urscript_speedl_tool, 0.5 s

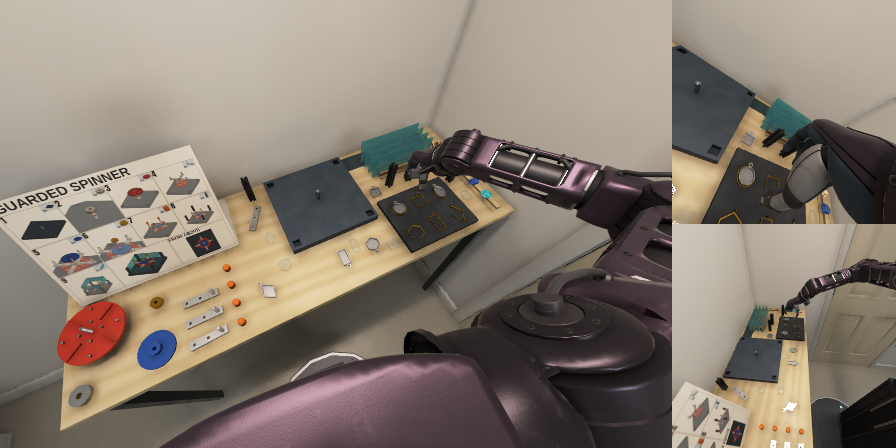R 196 502 443, 0 100 -1, -16 1 99, 36, tips 13 7 104, 13 74 105, 5 36 63, -9 34 56, -18 33 50. Base. Camera 1552, 0 85 53, 100 0 0

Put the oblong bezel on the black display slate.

speedl(in_tool([0.126, -0.037, 0.106, 0.00, -0.02, -1.18]), a=5)
rq_move(202)
set_thumb([0.000, 0.016, -0.001])
set_index([0.000, -0.019, -0.001])
set_middle([0.000, 0.000, -0.002])
set_ring([0.000, 0.000, 0.000])
set_little([0.000, 0.000, 0.000])
set_base([0.000, 0.000, 0.000])
